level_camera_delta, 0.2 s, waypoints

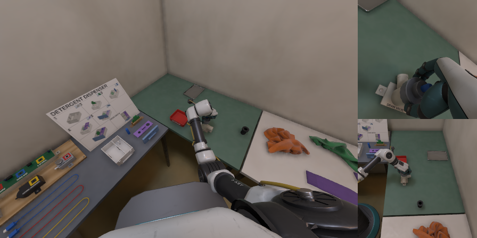R 184 624 517, -1 100 -1, 67 1 74, 48, tips 17 15 125, 24 78 126, 6 79 125, -10 40 59, -21 40 54. Base. Camera 719, 0 77 64, 100 0 0

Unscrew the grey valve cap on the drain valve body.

R501500500501441500485t498522495i499489499m500488497r500501497l500501498 B500500500
